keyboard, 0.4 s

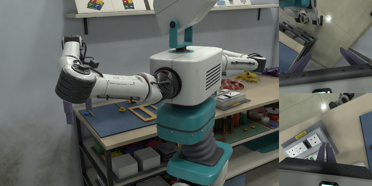R 457 550 1649, 0 100 0, -100 0 4, 7. L -237 378 945, 0 100 0, -30 0 -95, 128. Base. Camera 634, -1 31 95, 100 4 0

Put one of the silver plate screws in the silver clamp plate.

R> f5 x7
